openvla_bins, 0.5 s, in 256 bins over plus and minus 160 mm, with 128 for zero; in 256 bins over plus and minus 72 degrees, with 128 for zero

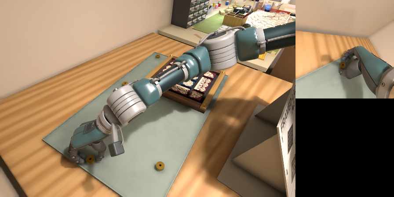R -166 170 539, -7 75 66, -99 -1 -10, 32, tips 15 23 125, 24 70 125, 6 70 126, -10 40 66, -22 39 59. Base. Camera 522, 3 -75 -66

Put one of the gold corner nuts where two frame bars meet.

128 131 131 128 129 128 63 128 133 128 128 124 128 128 123 128 128 128 128 128 128 128 128 128 128
